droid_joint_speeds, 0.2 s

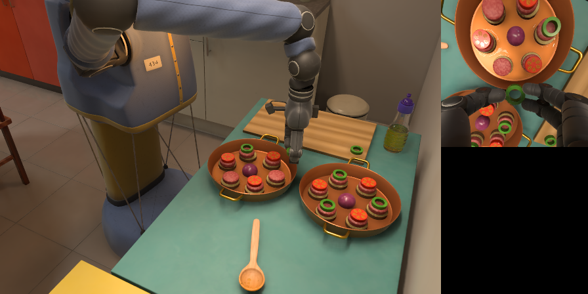R joints 125 26 -117 103 -72 27 43, 757 -100 86, 0 1 -100, -51 86 0, 27, tips 0 -27 159, 15 23 160, -15 23 160. Torso joints 447. Base. Camera 1136 -894 729, -51 63 -59, 78 62 0

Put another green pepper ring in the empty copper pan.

[0.02, 0.29, -0.07, 0.22, -0.01, -0.11, 0.16, 0.92, 0.000, 0.000, 0.000, 0.000, 0.000, 0.000, 0.000, 0.000, 0.000, 0.000, 0.000, 0.000, 0.00]
